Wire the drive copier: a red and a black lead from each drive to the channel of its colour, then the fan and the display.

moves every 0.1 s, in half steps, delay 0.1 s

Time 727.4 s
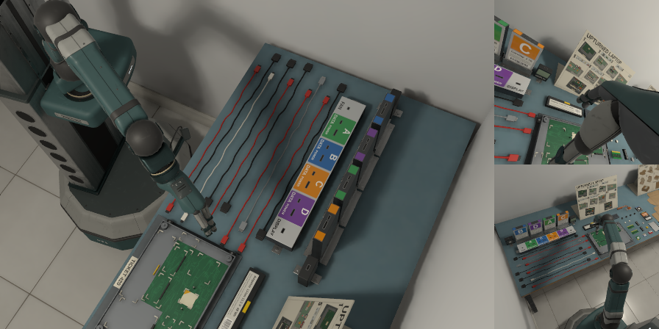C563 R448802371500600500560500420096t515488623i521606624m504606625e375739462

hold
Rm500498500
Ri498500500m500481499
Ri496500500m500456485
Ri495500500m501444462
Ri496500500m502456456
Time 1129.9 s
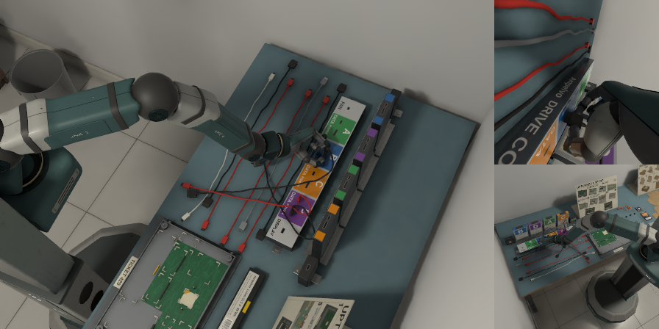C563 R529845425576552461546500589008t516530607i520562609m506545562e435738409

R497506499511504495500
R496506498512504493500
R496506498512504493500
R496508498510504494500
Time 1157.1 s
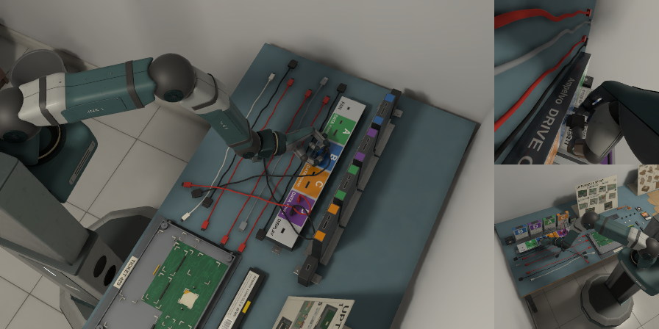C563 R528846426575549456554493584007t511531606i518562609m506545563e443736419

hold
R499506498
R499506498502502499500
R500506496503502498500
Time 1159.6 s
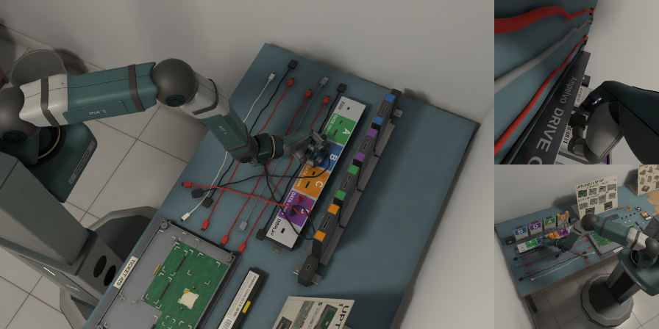C563 R528846425579543456553488584006t511533605i518562608m506545563e444741419

R497520495t510525486i506474482
R497522495t510525485i506473481
R496524493
R496524493
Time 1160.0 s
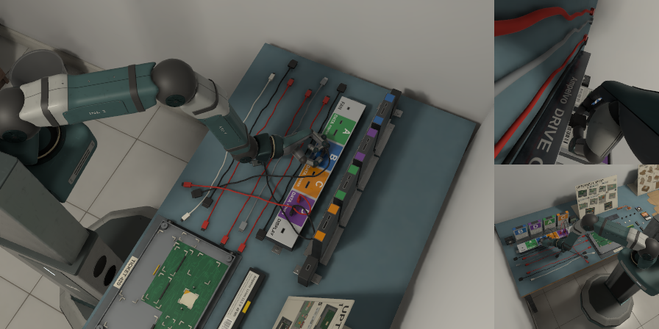C563 R528847425579543456553488584005t510533605i518562608m506545563e444741419

R496522493
R496522493
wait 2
R496522493502502503500
R495524491507504503500
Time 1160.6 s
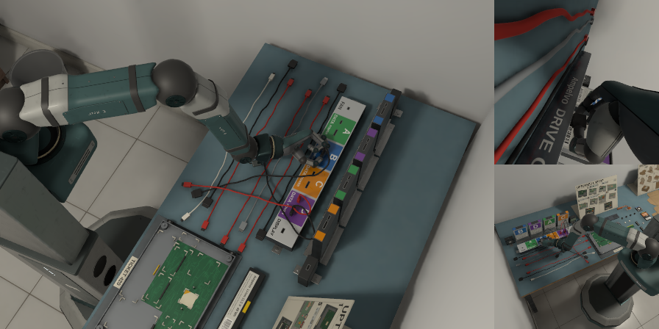C563 R528847425579543456554488583005t509534604i518562608m506545563e444741419

R493526493507504503500
R493526493505502504500
R493526493502502503500
hold
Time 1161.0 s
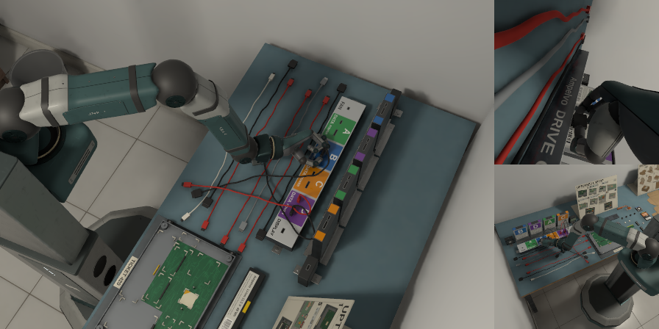C563 R528847425578546457555484582004t508534604i518563608m506545563e444741418

hold
R496518493498500504500
R498512497496500505500
hold
hold
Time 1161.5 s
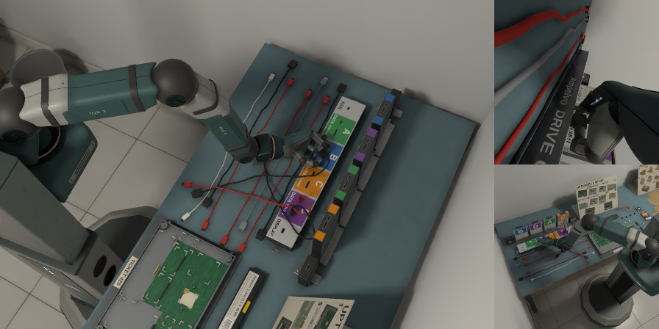C563 R528847425577547457555486582004t509534604i518563608m506545563e444740418

R497514495498500501500
hold
R498512497498500501500t511522487i505473482m500500499
R501508497495498503500t510519490i504476485
R502502499492498505500t510515493i504480489
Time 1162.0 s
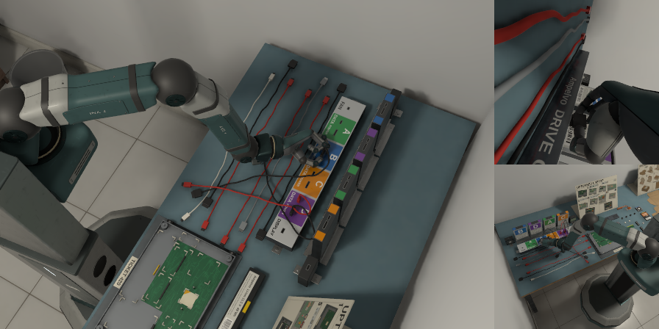C563 R528847425577546456555486582005t509534604i519563608m506545563e444740419

R502500499492498505500t509512495i502483491
R502496499492498505500t508511495i502484492
R500486500489496509500t507511495i502486493
R500482500487496513500t505510495
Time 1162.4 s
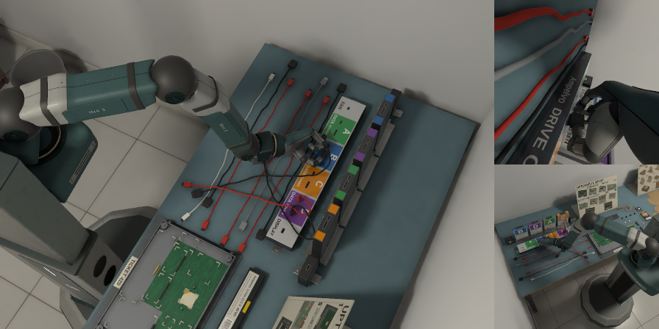C563 R528846425576547455554494584006t513532606i519562609m506545562e443736419

R500482500i502487494
R499494498498500504500t503510495
Rt502510495i502488494
Rt501509495
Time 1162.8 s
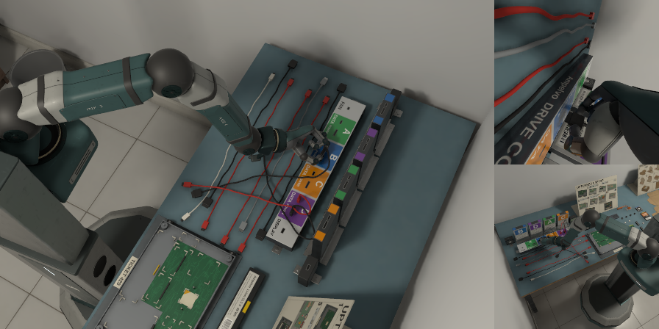C563 R528844426574549454552501585007t516531606i517563609m506545562e443732419

hold
hold
R500500500t501509496
hold
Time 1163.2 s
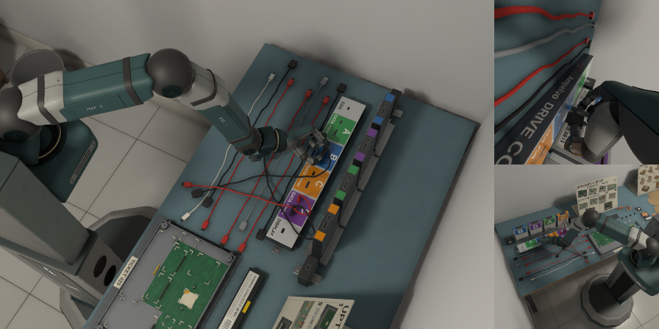C563 R528844426574549454552501585007t515531606i519563610m506545562e443732419

R502492503t500508497
R506476510502498499500
R509466515506500501500
R509468515515504505500
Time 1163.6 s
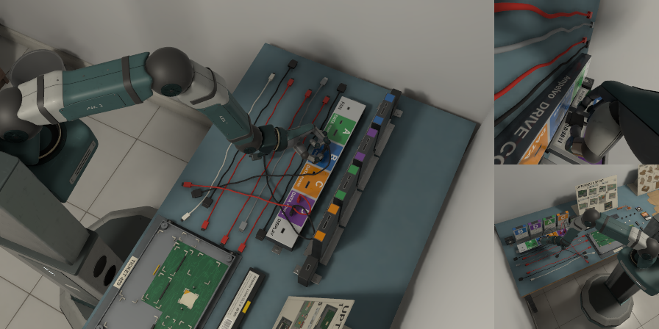C563 R529840427574549455552500585007t513532606i519563610m506545562e442729419

R508476514522510510500
R505492509529514513500
R503504505532516513500
R501510502532518513500
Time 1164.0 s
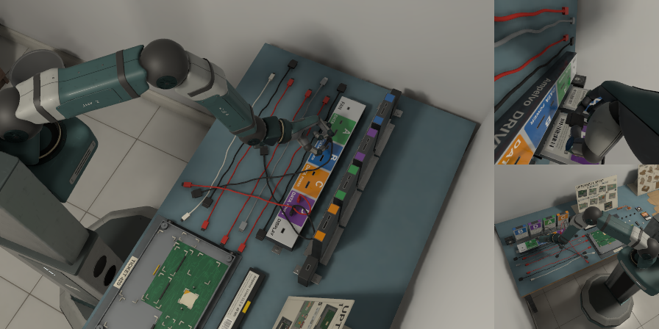C563 R530837429567562459559489580007t513532606i519563610m506545562e442725419

R500510500532518513500
R498510501530518514500
R499508503530518514500
R501506502532520513500
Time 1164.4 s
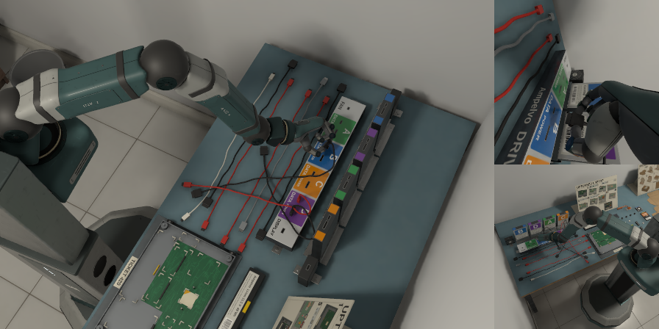C563 R529840430555577467571479568007t513532606i519563610m506545562e442725419

R501506502531520512500
R500506500529520513500
R500506500529520513500
R501504502529522513500
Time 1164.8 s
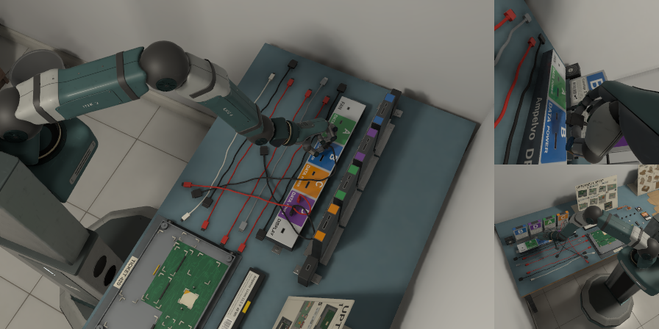C563 R529842430543588478582473550007t513532606i519563610m506545562e442725418

R501504502529522513500
R501504502529522513500
R501502502529522513500
R501502502528522511500
